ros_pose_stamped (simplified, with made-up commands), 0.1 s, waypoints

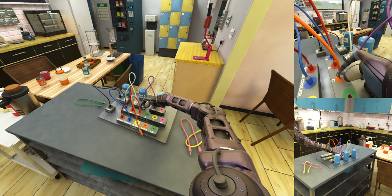R 590 -355 70, 21 67 -71, 96 -28 2, 0, tips 14 32 105, 14 47 106, 6 37 53, -8 35 48, -18 34 43. Base. Head -37 38. Camera 116 -53 595, 63 -47 -61, -60 -80 0
pose: {position: {x: 0.5904, y: -0.3547, z: 0.0696}, orientation: {x: -0.739, y: -0.557, z: -0.308, w: 0.221}}
gripper: {position: 0.0000}
thumb: {thumb_x: 0.0142, thumb_y: 0.0317, thumb_z: 0.1046}
index: {index_x: 0.0137, index_y: 0.0469, index_z: 0.1056}
middle: {middle_x: 0.0058, middle_y: 0.0373, middle_z: 0.0531}
ring: {ring_x: -0.0080, ring_y: 0.0346, ring_z: 0.0476}
little: {little_x: -0.0180, little_y: 0.0337, little_z: 0.0435}
base: {forward: 0.0000, left: 0.0000, turn_left: 0.000}
head: {pan: -0.642, tilt: 0.663}

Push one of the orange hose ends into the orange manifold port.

pose: {position: {x: 0.5869, y: -0.3536, z: 0.0572}, orientation: {x: -0.740, y: -0.558, z: -0.299, w: 0.226}}
thumb: {thumb_x: 0.0159, thumb_y: 0.0547, thumb_z: 0.0940}
index: {index_x: 0.0182, index_y: 0.0235, index_z: 0.0939}
middle: {middle_x: 0.0057, middle_y: 0.0363, middle_z: 0.0542}
ring: {ring_x: -0.0081, ring_y: 0.0348, ring_z: 0.0473}
little: {little_x: -0.0180, little_y: 0.0347, little_z: 0.0424}
base: {forward: -0.0001, left: 0.0000, turn_left: 0.000}
head: {pan: -0.644, tilt: 0.663}
